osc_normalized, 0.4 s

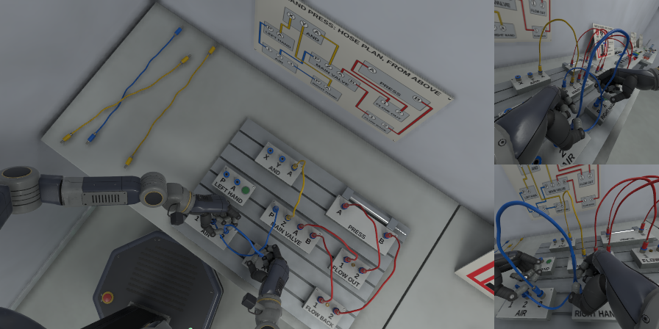R 302 -313 89, 37 64 -68, 87 -50 0, 0, tips 17 34 107, 19 57 108, 7 43 74, -10 41 66, -21 39 59. L 325 -217 86, -51 -53 -68, -72 69 0, 2, tips 17 -34 106, 18 -59 108, 6 -43 74, -10 -40 66, -21 -39 59. Base. Camera 294 -284 1237, 19 7 -98, 35 -94 0

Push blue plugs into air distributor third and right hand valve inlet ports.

[0.001, 0.008, -0.048, 0.000, 0.000, 0.000, 1.00, 0.000, 0.022, 0.001, 0.004, -0.038, -0.004, 0.000, 0.000, 0.000, 0.000, 0.000, 0.000, 0.000, 0.000, 0.000, -0.001, 0.000, -0.044, 0.000, 0.000, 0.000, 1.00, 0.000, -0.017, 0.000, 0.010, 0.034, 0.003, 0.000, 0.000, 0.000, 0.000, 0.000, 0.000, 0.000, 0.000, 0.000, 0.000, 0.000, 0.000]
